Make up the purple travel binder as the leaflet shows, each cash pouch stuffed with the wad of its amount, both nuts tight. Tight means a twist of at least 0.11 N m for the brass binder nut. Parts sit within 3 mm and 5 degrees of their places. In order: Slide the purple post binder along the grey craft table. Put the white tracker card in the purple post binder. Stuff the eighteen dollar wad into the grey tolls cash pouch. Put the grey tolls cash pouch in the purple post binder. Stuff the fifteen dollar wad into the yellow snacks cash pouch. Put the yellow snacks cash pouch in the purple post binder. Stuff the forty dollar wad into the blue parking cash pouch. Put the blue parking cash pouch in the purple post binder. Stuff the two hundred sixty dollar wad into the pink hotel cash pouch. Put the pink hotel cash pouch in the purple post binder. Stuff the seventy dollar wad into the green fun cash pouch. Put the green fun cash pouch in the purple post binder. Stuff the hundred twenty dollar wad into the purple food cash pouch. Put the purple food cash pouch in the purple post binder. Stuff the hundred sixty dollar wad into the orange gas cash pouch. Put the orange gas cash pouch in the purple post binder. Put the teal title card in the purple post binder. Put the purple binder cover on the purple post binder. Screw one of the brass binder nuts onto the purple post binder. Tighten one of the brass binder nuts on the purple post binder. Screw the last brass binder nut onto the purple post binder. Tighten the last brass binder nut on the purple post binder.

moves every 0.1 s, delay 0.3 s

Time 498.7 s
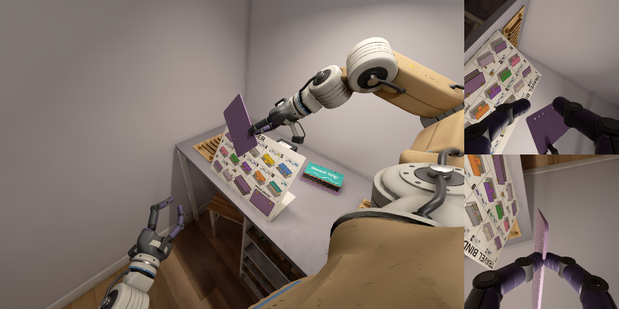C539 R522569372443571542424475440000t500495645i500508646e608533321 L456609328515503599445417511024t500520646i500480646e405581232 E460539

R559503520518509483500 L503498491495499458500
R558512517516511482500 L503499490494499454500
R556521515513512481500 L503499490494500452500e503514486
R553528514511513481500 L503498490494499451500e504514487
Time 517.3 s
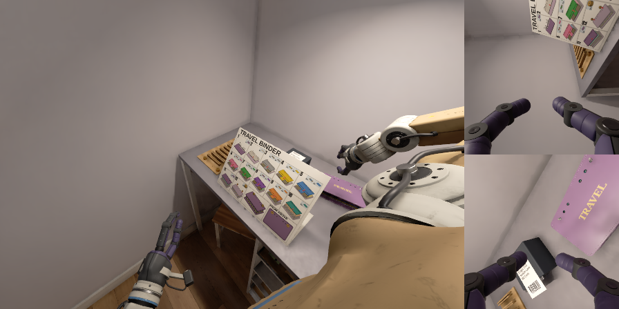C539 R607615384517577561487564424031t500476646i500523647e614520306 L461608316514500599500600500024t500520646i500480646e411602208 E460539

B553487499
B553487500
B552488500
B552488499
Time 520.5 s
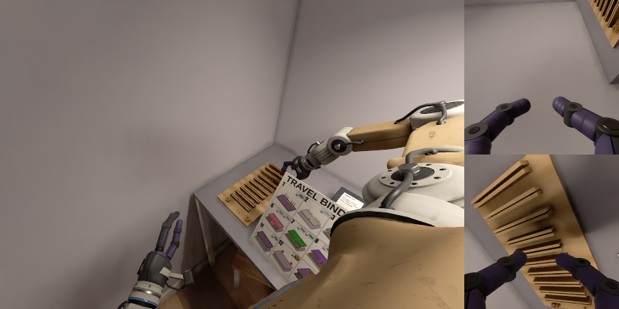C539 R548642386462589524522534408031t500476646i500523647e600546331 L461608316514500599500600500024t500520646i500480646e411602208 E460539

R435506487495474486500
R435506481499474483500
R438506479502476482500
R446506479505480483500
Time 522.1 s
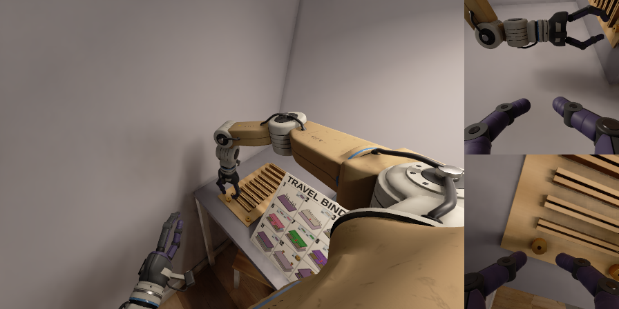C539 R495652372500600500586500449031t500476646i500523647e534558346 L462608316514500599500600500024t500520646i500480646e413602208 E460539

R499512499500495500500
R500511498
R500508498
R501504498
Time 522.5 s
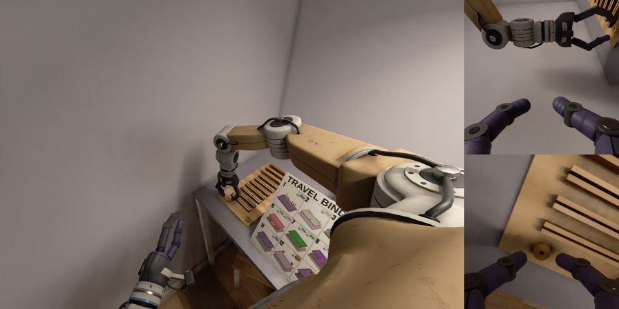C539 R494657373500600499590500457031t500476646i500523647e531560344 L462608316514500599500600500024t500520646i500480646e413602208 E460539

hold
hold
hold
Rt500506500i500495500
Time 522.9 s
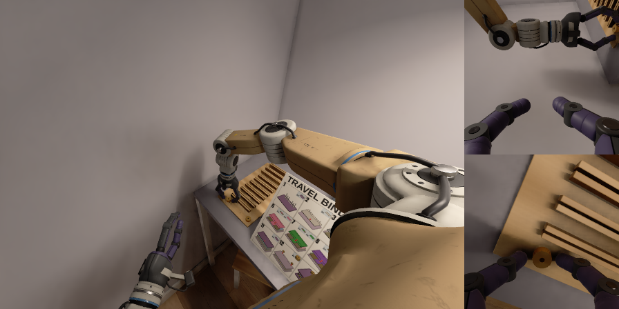C539 R494660373500600500591500458030t500476646i500523647e530562343 L462608316514500599500600500024t500520646i500480646e413602208 E460539

hold
Rt500506500i500495500
Rt500506500i500495500
Rt500506500i500495500
Rt500506500i500495500
Rt500504498i500495498
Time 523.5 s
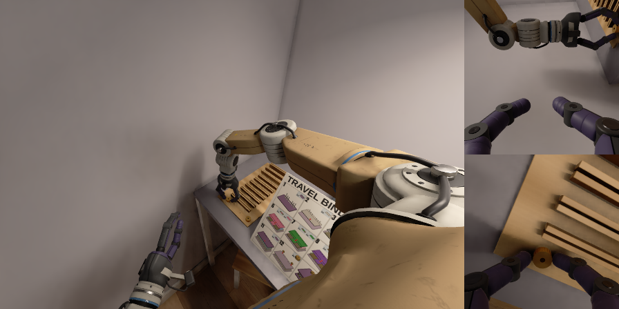C539 R494660373500600500591500458020t500481647i500518647e530562343 L462608316514500599500600500024t500520646i500480646e413602208 E460539

R501496497t500508496i500488495
R501490497t500513494i500481491
R504482501500501503500t500513494i500480491
R511479506499502509500t500514494
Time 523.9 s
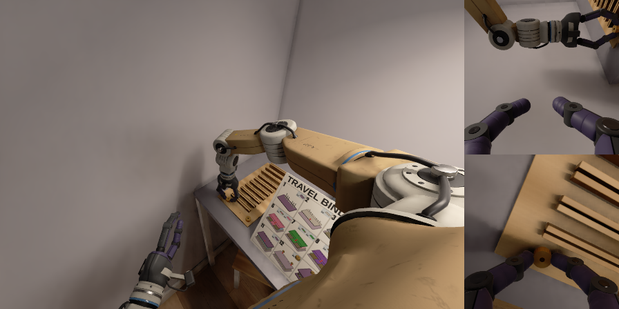C539 R494659373500600500591500458016t500484647i500517647e530562344 L462608316514500599500600500024t500520646i500480646e413602208 E460539

R522479513497505517500
R534481519495508525500
R547481524496510531500
R555481523498510533500
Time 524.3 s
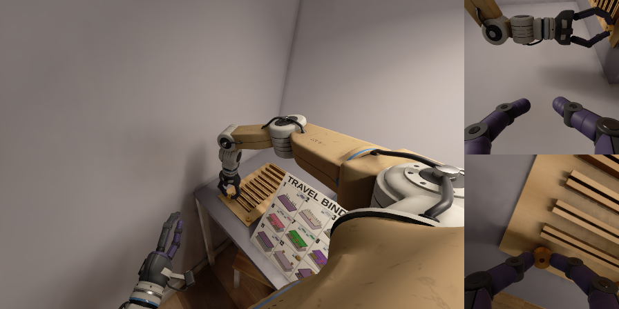C539 R497653375492600499590507456014t500485646i500515646e545558348 L462608316514500599500600500024t500520646i500480646e413602208 E460539

R562480520500509532500
R563480514502506527500
R567480508504504522500
R568481502506503516500
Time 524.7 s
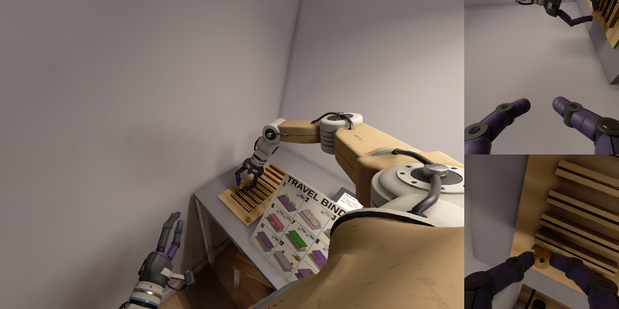C539 R515646384451587498573539444014t500485646i500515646e578557342 L461608315514500599500600500024t500520646i500480646e412602207 E460539

R568483495508501510500
R569485489508499505500
R566487484509497501500
R565488480509495497500
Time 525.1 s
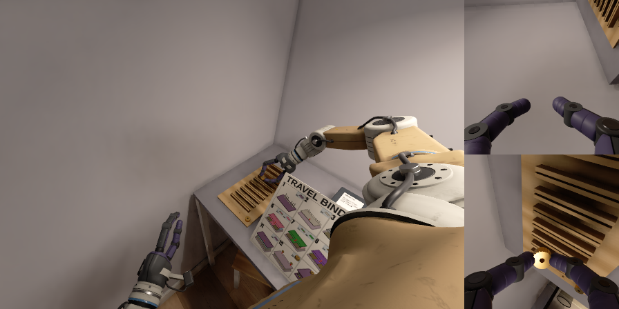C539 R541638388430571506556560443014t500485646i500515646e596552332 L461608316514500599500600500024t500520646i500480646e412602207 E460539

R564489476509494493500
R564491473509492490500
R562493470509491488500
R560494468509490486500
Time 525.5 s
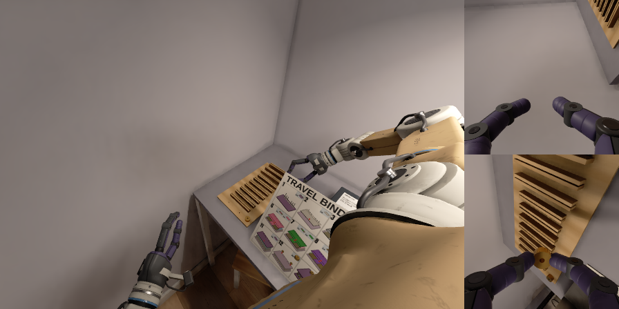C539 R569634382430571511560566454014t500485646i500515646e604543326 L461608316514500599500600500024t500520646i500480646e411602208 E460539

R557495466508489485500e506482490
R557497464507487483500e506482490
R554499463506486482500e503485494
R554501461505486481500
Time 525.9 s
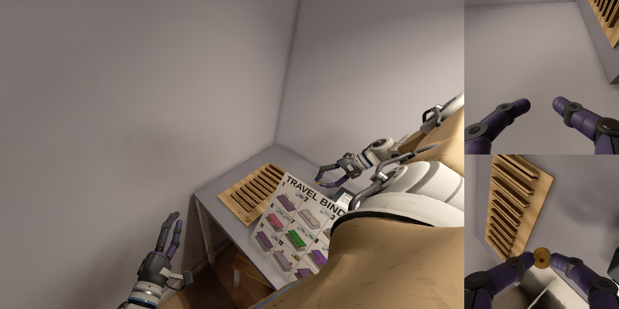C539 R595632370443581513576558472014t500485646i500515646e608534322 L461608316514500599500600500024t500520646i500480646e411602208 E460539

R554503459504485481500
R552504458503484481500
R551506458501483481500
R551509456499482481500
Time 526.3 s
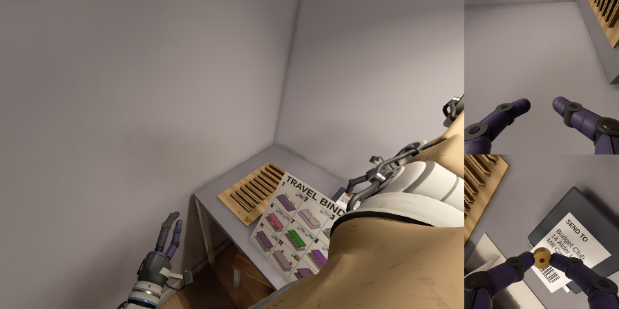C539 R619632355463592511592538493014t500485646i500515646e608528320 L461608316514500599500600500024t500520646i500480646e411602208 E460539

R546511458498483483500
R539511463496485486500
R530509471496488489500
R520507480497492493500
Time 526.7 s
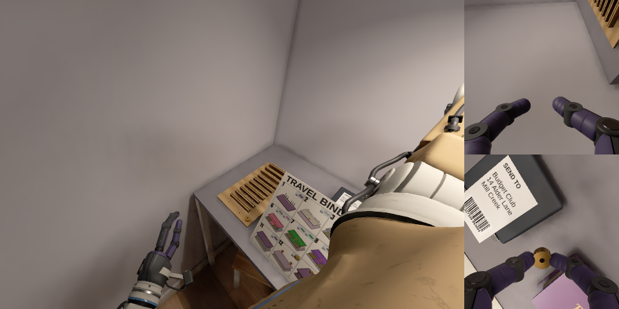C539 R641636337487599506598512517014t500485646i500515646e608530321 L461608316514500599500600500024t500520646i500480646e411602208 E460539

R510503488498495496500
hold
R500499498
hold
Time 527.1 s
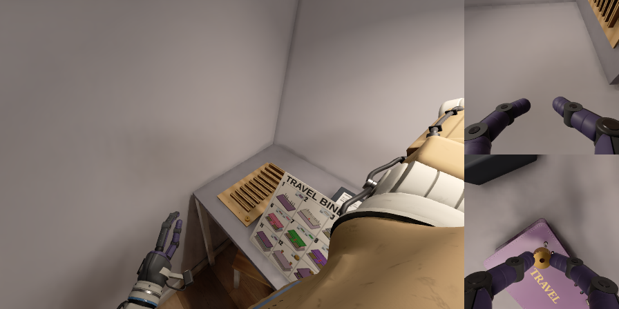C539 R653640327499600500595501532014t500485646i500515646e608536321 L461608316514500599500600500024t500520646i500480646e411602208 E460539

hold
hold
R499498499500497499500
R499497499500492499500e497504503
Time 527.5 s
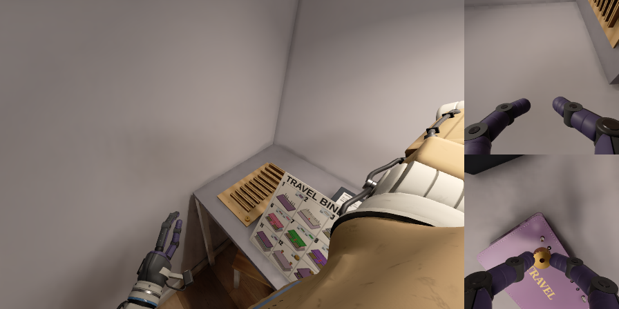C539 R653641327500600500594500533014t500485646i500515646e608536321 L461608316514500599500600500024t500520646i500480646e411602208 E460539

R500497500500487500500
R500498499500484500500
R499498499500483500500e499507503
R499499497500484501500
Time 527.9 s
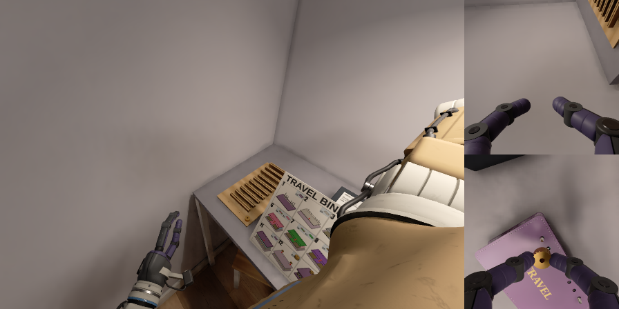C539 R653639327501600500590500543014t500485646i500515646e608535322 L461607316514500599500600500024t500520646i500480646e411602208 E460539

R500499495500487501500
R499499496501491501500
hold
R499498498500499500500
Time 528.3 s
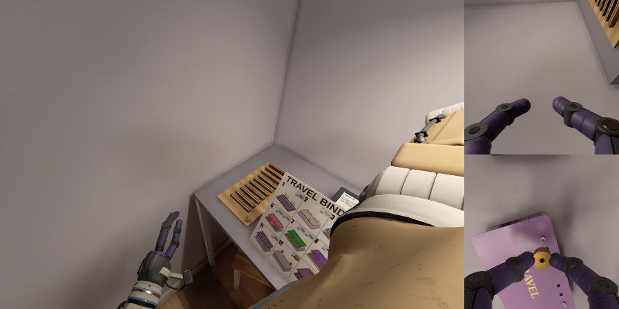C539 R653641327500600500578500562014t500485646i500515646e607539322 L461608316514500599500600500024t500520646i500480646e411602208 E460539

hold
hold
hold
hold
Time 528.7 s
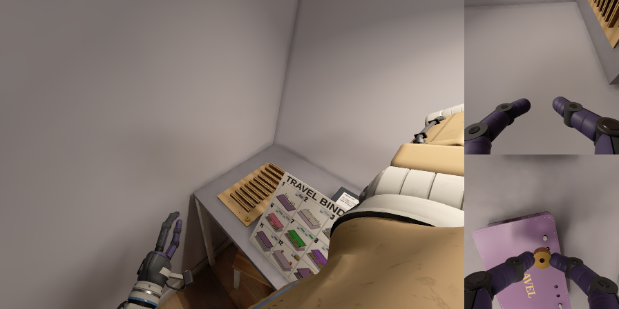C539 R653641326500600500576500565014t500485646i500515646e607539322 L461608316514500599500600500024t500520646i500480646e411602208 E460539

hold
R498499499
hold
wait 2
R499502500
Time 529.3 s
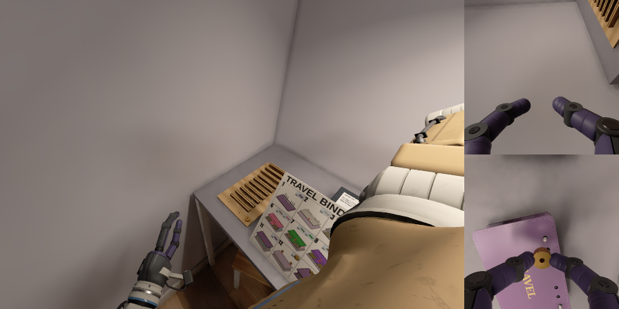C539 R653641326500600500576500565014t500485646i500515646e607539323 L461608316514500599500600500024t500520646i500480646e411602208 E460539

R498506502
R498510503
R498511504
R499509502500500499500
R499505500
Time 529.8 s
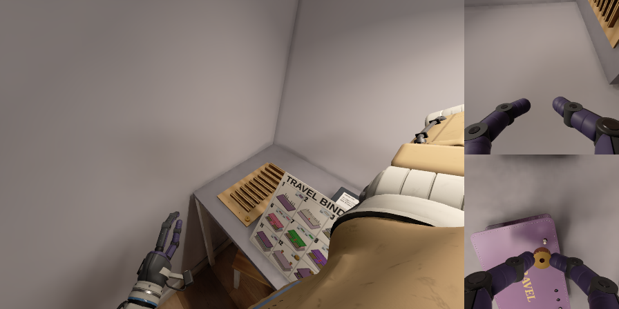C539 R653643327500600500576501565014t500485646i500515646e608540322 L461608316514500599500600500024t500520646i500480646e411602208 E460539

R499503499
R499504498
R499504498
R499504498501502500500
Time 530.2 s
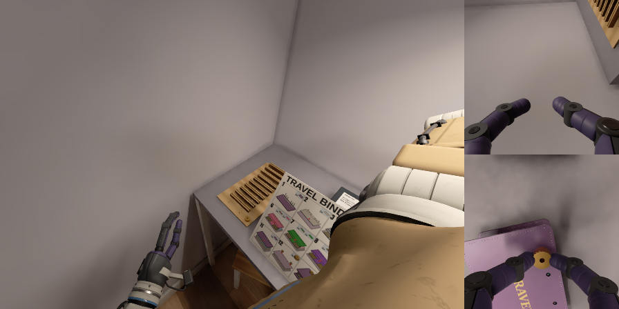C539 R652647328500600499576500565014t500485646i500515646e608542322 L461608316514500599500600500024t500520646i500480646e411602208 E460539

R500502499501513500500
R500499498500526500500
R499499498500542500500
R499499499500554500500
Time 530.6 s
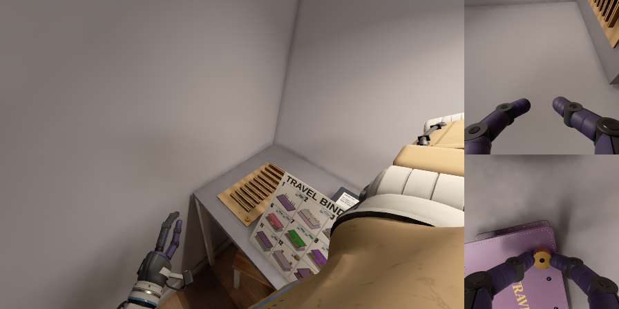C539 R652649329500600500578500563014t500485646i500515646e608544321 L461608316514500599500600500024t500520646i500480646e411602208 E460539

R500499499501558500500
R500499498501558500500
R500499498500558500500
R500499499500559500500
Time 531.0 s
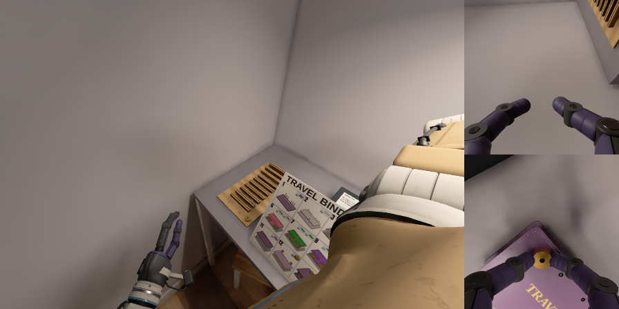C539 R652649329500600500600500503014t500485646i500515646e608544321 L461608316514500599500600500024t500520646i500480646e411602208 E460539

R500499499500559499500
R500499498501560499500
R500499498501559500500
R500499498500560500500
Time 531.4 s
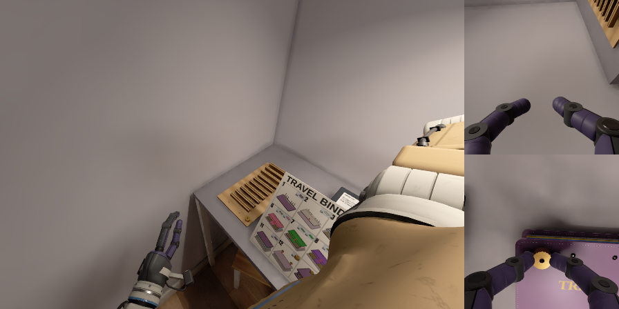C539 R653649329500600500569500427014t500485646i500515646e608544321 L461608316514500599500600500024t500520646i500480646e411602208 E460539

R500499498500559500500
R500499498501559500500
R500500498501560500500
R500500498500560500500
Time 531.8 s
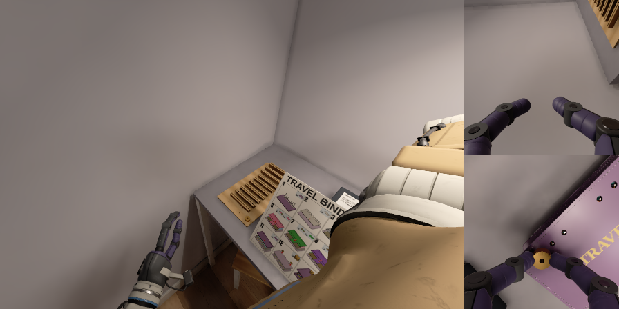C539 R653649329500600500491500400014t500485646i500515646e608544321 L461608316514500599500600500024t500520646i500480646e411602208 E460539

R500499498500559500500
R500499498500560500500
R500499498501560500500
R500500498501560500500
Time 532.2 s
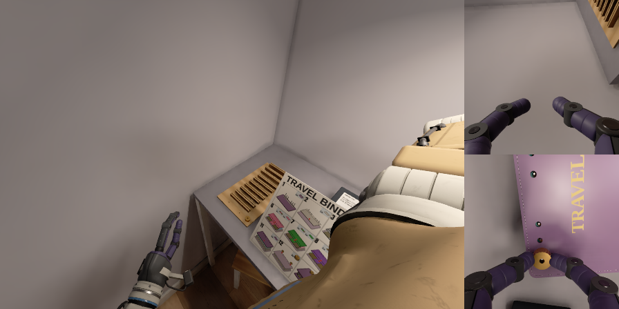C539 R653649329501600500419500442014t500485646i500515646e608544321 L461608316514500599500600500024t500520646i500480646e411602208 E460539

R500499498500560500500
R500499498500559500500
R500500498501560500500
R499499498501559500500
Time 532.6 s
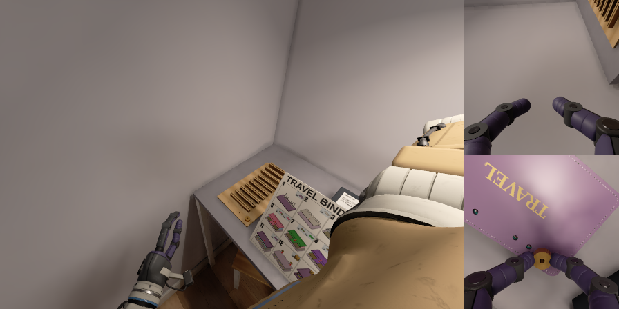C539 R653649329501600500403501523014t500485646i500516646e608544321 L461608316514500599500600500024t500520646i500480646e411602208 E460539

R499499498501559500500
R499500498500558500500
R499499498500547500500
R499499498501535500500
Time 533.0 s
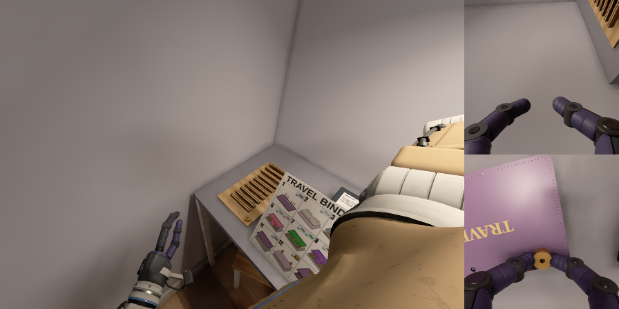C539 R653649329501600500455500589014t500485646i500516646e608544321 L461608316514500599500600500024t500520646i500480646e411602208 E460539

R500500498501518500500
R500500498500506500500
hold
hold
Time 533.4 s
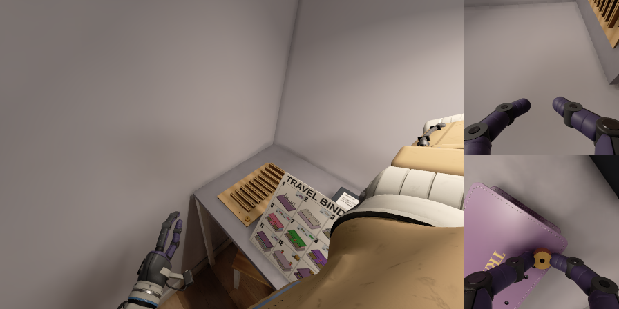C539 R653649329501600500514500599014t500485646i500516646e608544321 L461608316514500599500600500024t500520646i500480646e411602208 E460539

R499499499500500501500t500509496i500485494
R499499499501498501500t500503499i500495498
R499499499501486501500t500499500i500501500
R499498499500472501500t500497500i500503500
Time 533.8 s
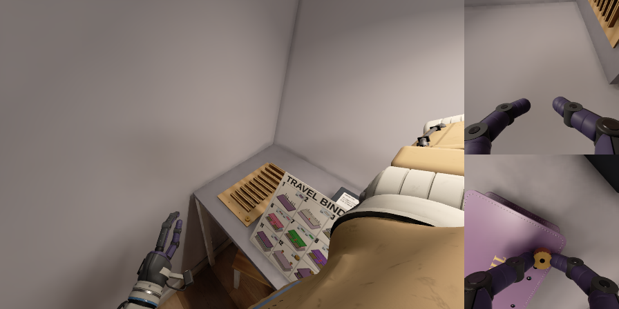C539 R653649329501600500517500599014t500485646i500516646e608544321 L461608316514500599500600500024t500520646i500480646e412602208 E460539

R499498500500457500500t500497500i500503500
R499498499500447500500
R498498499501441500500
R498499498501441500500t500499500
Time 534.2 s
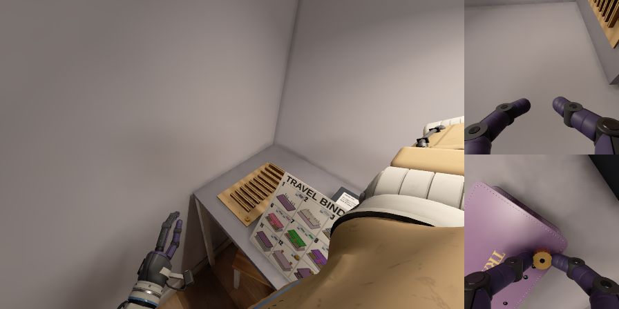C539 R653649329499600500490500600019t500482646i500518646e608545321 L461608316514500599500600500024t500520646i500480646e411602208 E460539

R499499498500441500500t500498500
R500498498500442499500i500501500
R499498499500441499500
R499498499500442500500
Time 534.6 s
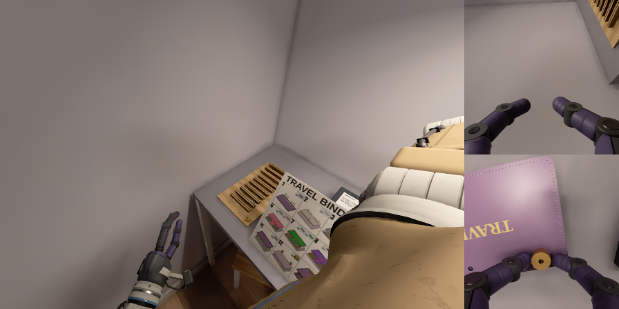C539 R652649329499600500420499559022t500481646i500519646e608545321 L461608316514500599500600500024t500520646i500480646e411602208 E460539

R499498498500440500500
R500498497500441500500
R500498498501441500500
R499499499501440500500
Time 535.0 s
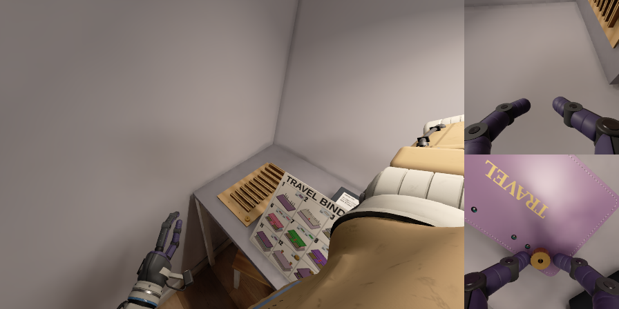C539 R652649329499600500402499478024t500479646i500520646e608545321 L461608316514500599500600500024t500520646i500480646e411602208 E460539

R499499499501441500500
R499498499500440500500
R500498498500440499500
R500498498501441500500
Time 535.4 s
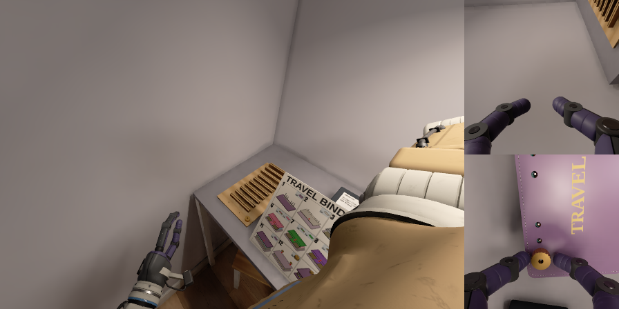C539 R652649329499600500452500412024t500479646i500520646e608545321 L461608316514500599500600500024t500520646i500480646e411602208 E460539

R499499498501441500500
R499499498500441500500
R499498499500440500500
R500498499501440500500
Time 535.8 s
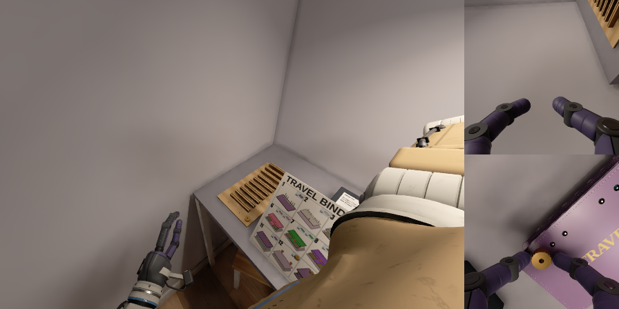C539 R653649329499600500535500406024t500479646i500520646e609545321 L461608316514500599500600500024t500520646i500480646e411602208 E460539

R500498499501441500500
R499499498500441500500
R499499499500440500500
R499498499501443500500
